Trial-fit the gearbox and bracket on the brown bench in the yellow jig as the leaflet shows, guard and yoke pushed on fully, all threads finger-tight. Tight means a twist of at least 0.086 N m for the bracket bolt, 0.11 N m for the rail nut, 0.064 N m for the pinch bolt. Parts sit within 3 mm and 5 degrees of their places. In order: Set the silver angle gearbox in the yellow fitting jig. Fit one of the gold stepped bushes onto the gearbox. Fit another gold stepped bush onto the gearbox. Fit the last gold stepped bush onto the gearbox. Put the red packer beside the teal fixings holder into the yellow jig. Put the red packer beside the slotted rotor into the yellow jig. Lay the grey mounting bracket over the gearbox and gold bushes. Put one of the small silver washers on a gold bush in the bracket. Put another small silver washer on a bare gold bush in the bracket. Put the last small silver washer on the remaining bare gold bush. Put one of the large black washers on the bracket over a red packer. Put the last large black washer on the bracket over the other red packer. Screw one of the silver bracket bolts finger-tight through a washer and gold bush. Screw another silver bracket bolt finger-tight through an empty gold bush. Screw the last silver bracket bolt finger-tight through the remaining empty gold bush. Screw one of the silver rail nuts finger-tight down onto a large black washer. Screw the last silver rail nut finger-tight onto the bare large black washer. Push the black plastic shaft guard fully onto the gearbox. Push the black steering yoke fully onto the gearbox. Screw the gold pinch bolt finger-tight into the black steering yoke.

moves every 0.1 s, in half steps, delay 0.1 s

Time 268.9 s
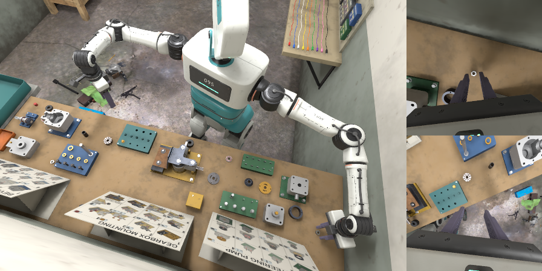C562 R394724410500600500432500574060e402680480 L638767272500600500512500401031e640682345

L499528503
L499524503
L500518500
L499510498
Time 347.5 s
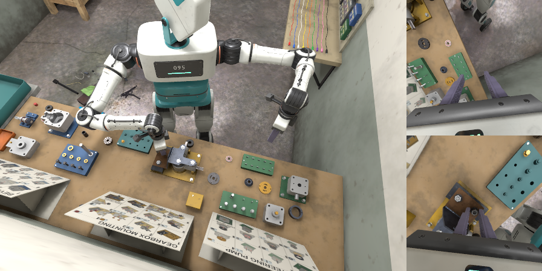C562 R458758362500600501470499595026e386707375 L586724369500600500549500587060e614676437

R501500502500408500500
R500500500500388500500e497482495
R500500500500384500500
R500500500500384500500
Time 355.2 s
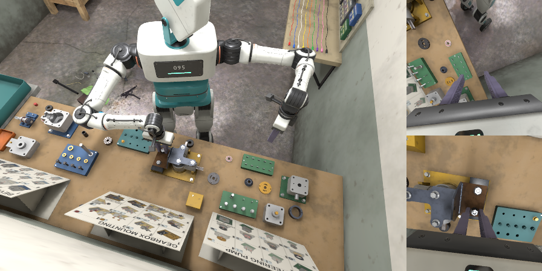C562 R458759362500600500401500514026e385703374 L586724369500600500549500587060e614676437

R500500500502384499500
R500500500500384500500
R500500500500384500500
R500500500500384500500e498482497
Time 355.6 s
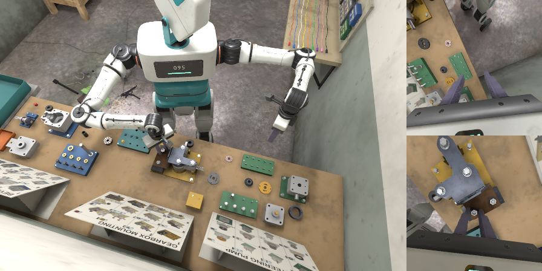C562 R458759362500600501426500433026e385700374 L586724369500600500549500587060e614676437

R500500500500384500500
R500500500500384500500
R500500500502384499500
R500500500502384499500
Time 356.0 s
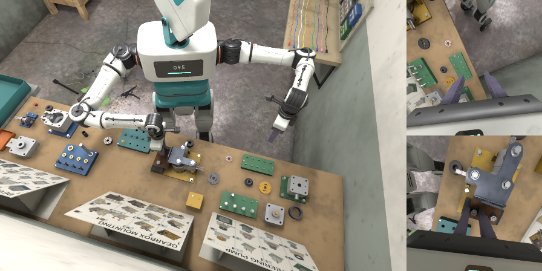C562 R458759362500600500504500400026e385697373 L586724369500600500550500587060e614676437

R500500500499384498500
R500500500499384498500
R500500500500384500500e498484497
R500500500500384500500
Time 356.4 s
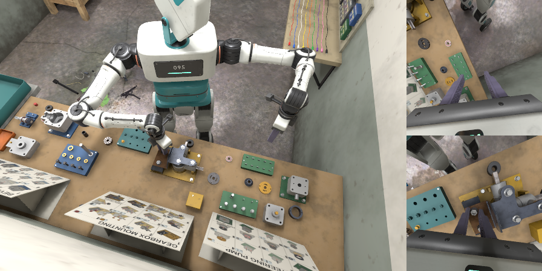C562 R458759362500600500579500439026e384696373 L586724369500600500549500587060e614676437

R500500500500384500500
R500500500500386500500
R500500500502386499500
R500500500502384499500
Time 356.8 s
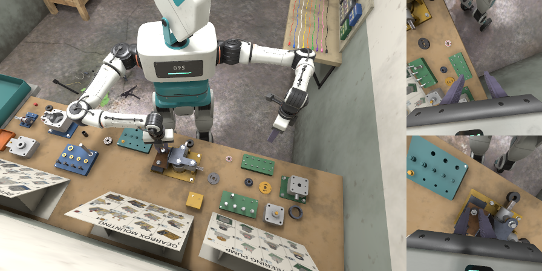C562 R458759363499600500598501520026e384693372 L586724369500600500549500587060e614676436

R499500498499392498500e496486500
R500500500499432498500
R500500500500476500500
R500500500
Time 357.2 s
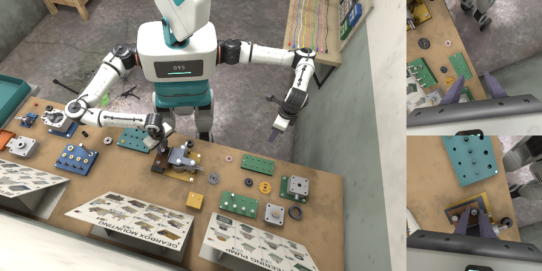C562 R458759362500600500567500574026e384691372 L586724369500600500550500587060e614676436

hold
R500500500500500500474
hold
R500500500
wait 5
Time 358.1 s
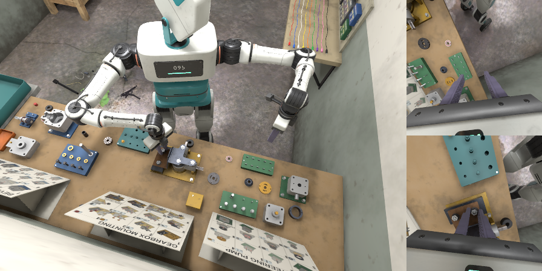C562 R458759362500600500567500574016e384691372 L586724369500600500549500587060e614676437

R500500500500508500500
R500500500500548500500
R500500500500592500500
R500500500500612500500
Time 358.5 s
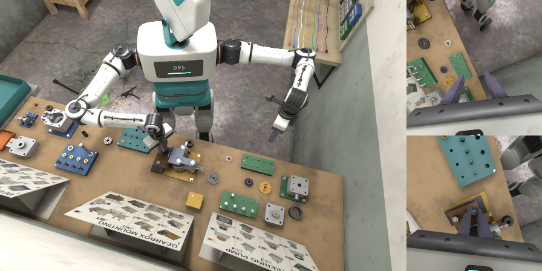C562 R458759362500600500577500563016e384692372 L586724369500600500549500587060e614676437

R500500500500616500500
R500500500500616500500
R500500500500616500500e503506501
R501500502500616500500
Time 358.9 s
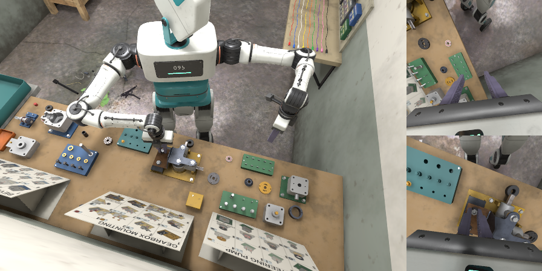C562 R458759362500600500599500483016e384694373 L586724369500600500549500587060e614676437

R503500501500616500500
R503500501501616502500
R503500501500616500500e504506500
R502500499500616500500
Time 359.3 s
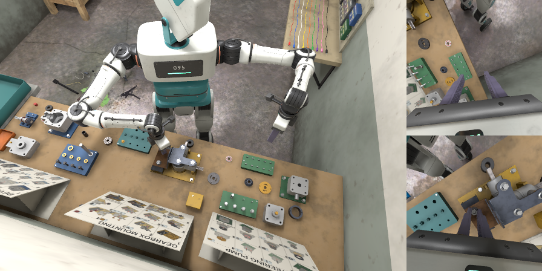C562 R458759362500600500550501414016e384696373 L586724369500600500550500587060e614676436

R502500499500616500500
R503500498500616500500
R503500498500616500500
R503500498498616501500
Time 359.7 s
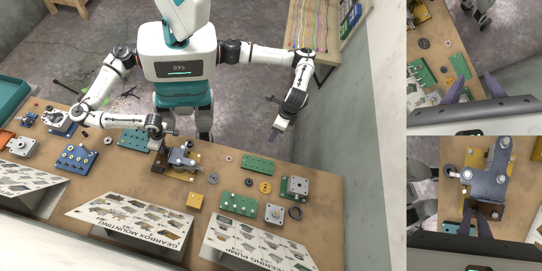C562 R458759363500600501466501406016e384698373 L586724369500600500549500587060e614676437

R503500498498616501500e503508501
R503500498498616501500
R502500496498616501500
R502500496498616501500
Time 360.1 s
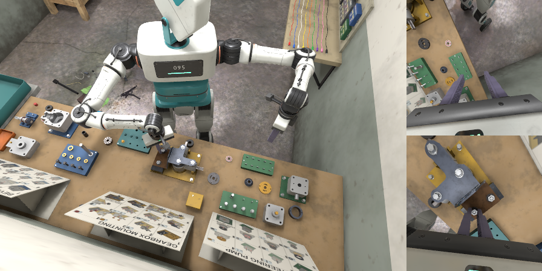C562 R458759363499600501406500465016e385701374 L586724369500600500549500587060e614676436

R501500497498616501500e501510502
R501500497498616501500
R501500497498616501500
R501500497498616501500
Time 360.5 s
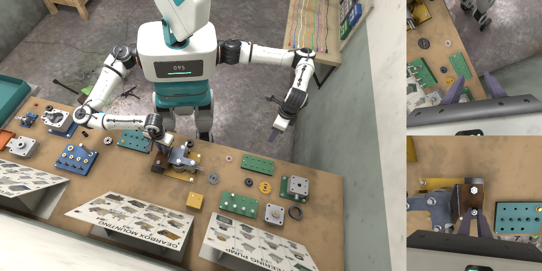C562 R458759363500600501413499550016e386704374 L586724369500600500549500587060e614676437

R501500497498608501500
R501500497498568501500
hold
hold
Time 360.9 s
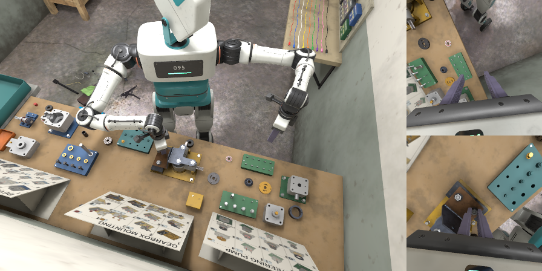C562 R458759363500600501468499595016e386707375 L586724369500600500549500587060e614676436

R499500498500500500500
hold
R499500498500500500510
hold
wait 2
